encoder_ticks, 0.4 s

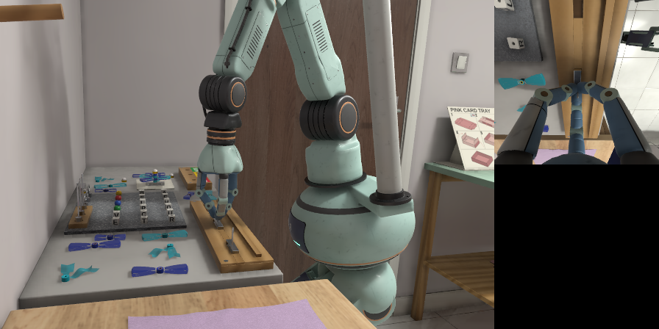R joints -35 11 131 -15 30 -110, 265 199 48, 1 -1 -100, -92 38 -2, 0, tips 0 -7 146, 8 4 146, -7 4 147. Torso joints 177. Base. Camera 333 1022 314, -15 -97 -19, -99 14 4
1645,2168,3543,1880,2390,799,0,0,-7,146,8,4,146,-7,4,147,177,0,0,2048

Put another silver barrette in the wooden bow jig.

1655,2166,3549,1902,2376,768,0,0,-5,145,3,2,144,-1,2,144,177,0,0,2048
